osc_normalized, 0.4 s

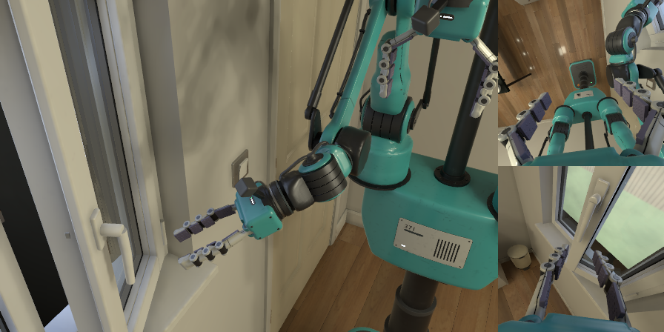R 636 -356 1409, 58 -69 -43, -73 -67 9, 50. L 428 -49 1660, 0 0 -100, 0 -100 0, 116. Camera 1104 23 1989, -72 -40 -57, -48 88 -1

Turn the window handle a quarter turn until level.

[0.091, -0.034, -0.056, -0.095, -0.191, -0.129, 0.13, 0.000, 0.000, 0.000, 0.000, 0.000, 0.000, -1.00]
